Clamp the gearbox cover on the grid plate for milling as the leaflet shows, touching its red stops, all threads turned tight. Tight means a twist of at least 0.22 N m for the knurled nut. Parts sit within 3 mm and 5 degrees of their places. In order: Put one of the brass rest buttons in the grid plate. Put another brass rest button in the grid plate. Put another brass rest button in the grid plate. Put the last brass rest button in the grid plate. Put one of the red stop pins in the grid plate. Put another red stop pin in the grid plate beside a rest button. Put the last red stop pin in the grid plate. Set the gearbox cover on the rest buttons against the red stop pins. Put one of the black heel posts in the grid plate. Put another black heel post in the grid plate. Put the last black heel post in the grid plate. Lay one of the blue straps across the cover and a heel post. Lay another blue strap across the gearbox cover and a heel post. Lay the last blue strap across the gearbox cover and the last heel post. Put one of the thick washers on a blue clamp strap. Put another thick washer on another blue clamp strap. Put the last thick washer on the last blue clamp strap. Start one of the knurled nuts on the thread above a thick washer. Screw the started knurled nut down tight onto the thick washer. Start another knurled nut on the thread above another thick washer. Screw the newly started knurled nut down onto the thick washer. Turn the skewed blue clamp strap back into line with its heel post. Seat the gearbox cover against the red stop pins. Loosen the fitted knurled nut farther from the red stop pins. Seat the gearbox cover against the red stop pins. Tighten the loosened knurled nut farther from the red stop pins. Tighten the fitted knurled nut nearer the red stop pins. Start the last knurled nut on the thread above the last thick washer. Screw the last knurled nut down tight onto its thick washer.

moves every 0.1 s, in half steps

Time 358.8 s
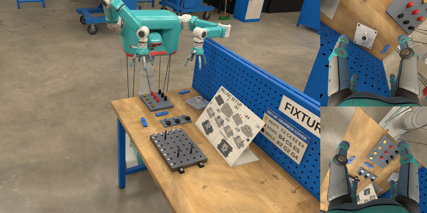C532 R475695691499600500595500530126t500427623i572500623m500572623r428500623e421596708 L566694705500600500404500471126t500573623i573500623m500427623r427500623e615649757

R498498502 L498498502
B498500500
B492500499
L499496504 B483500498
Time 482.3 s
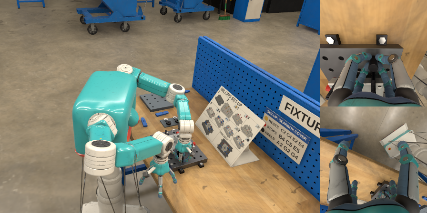C532 R504729467499600500488500599126t500427623i572500623m500572623r428500623e455654418 L537759537500600500465500406018t500515623i516500624m500484623r485500623e527700608

Lt500503499i504500499m500496499r497500499
L498498500t500508500i509500500m500492500r492500500
L498496500t500510500i511500500m500490500r489500500
L498492500i509500500
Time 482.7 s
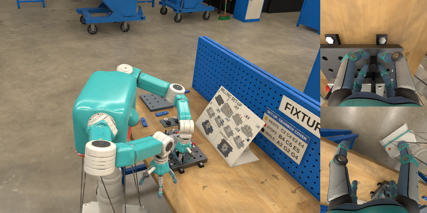C532 R504729467499600500488500599126t500427623i572500623m500572623r428500623e455654418 L537759537500600500465500406034t500524623i524500623m500476623r477500623e527700608

L498482500t500505500i505500500m500495500r494500500
L500466500
L500448502
L497434505
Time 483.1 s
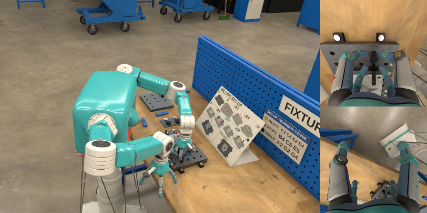C532 R504729467499600500488500599126t500427623i572500623m500572623r428500623e455654418 L538751537500600500465500406041t500527623i527500623m500473623r473500623e528697608

L495432515
L494438534
L492452561
L488476591
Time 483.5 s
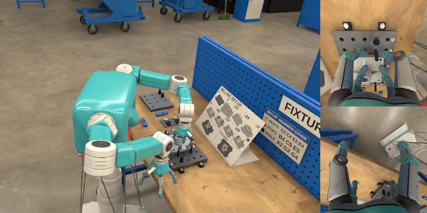C532 R504729467499600500488500599126t500427623i572500623m500572623r428500623e455654418 L536739547501600500465500406041t500527623i527500623m500473623r473500623e530690616

L483494615
L482498627e498514624
L481498632
L481498632
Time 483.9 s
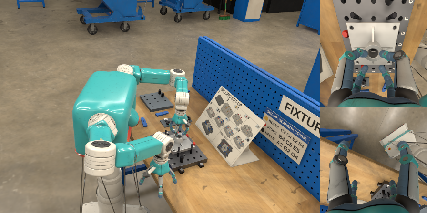C532 R504729467499600500488500599126t500427623i572500623m500572623r428500623e455654418 L533739571501600500465500406041t500527623i527500623m500473623r473500623e530692643

L481498632
L481496634
L481496634
L483498633
